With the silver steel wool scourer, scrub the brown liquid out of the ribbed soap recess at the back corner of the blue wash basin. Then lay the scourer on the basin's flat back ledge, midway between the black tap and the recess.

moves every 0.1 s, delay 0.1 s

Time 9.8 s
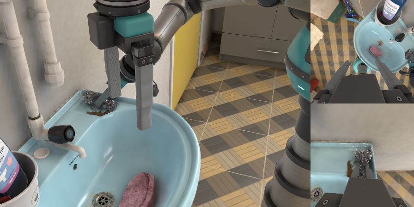C534 R459631446440574530543499590014e527575485 L491567345499600500449500586080e554519322

R506502493498512498500
R492502504496515495500
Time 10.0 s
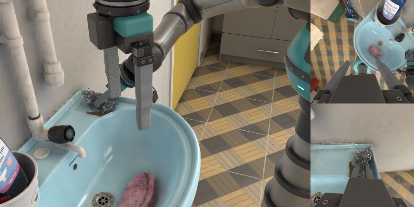C534 R462631443440573533548500588014e527577483 L491568345499600500449500586080e554519322

R484502510495516493500
R485502510494516493500
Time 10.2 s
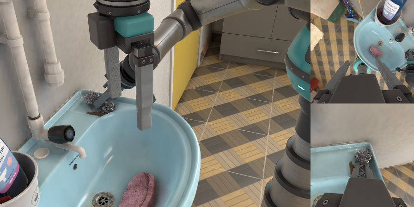C534 R459632445449577538560500580014e525582478 L491567345499600500449500586080e554519322

R498502498493516493500e490507484
R512502485494516494500
